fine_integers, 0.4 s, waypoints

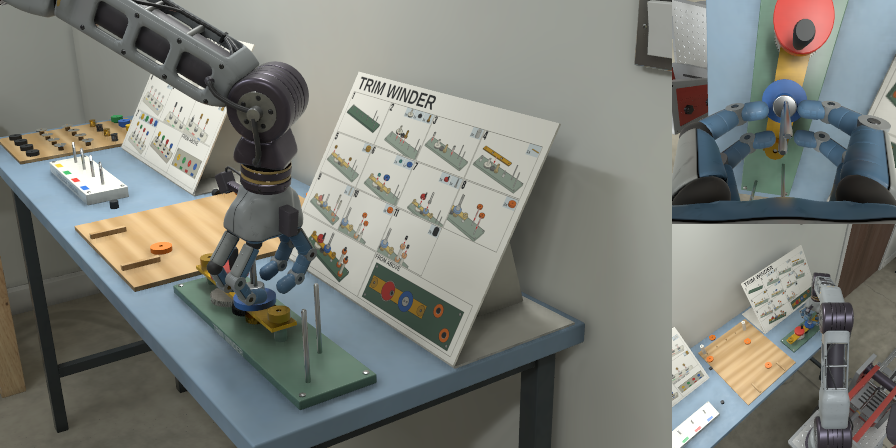R -95 -452 876, 16 3 -99, 22 -97 0, 28, tips 18 -22 129, 18 22 129, -18 18 129, -18 -18 129. Base. Camera -1006 -37 1335, 81 -47 -35, -51 -86 -4
-9511,-45190,87586,-30955,-3496,-2563,2776,1838,-2225,12910,1842,2151,12916,-1842,1834,12932,-1842,-1769,12899,0,0,0

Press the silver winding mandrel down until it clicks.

-9534,-45207,86195,-30934,-3500,-2653,3512,1839,-2525,13031,1842,2627,13040,-1842,2439,13044,-1842,-2374,13010,13,-8,7
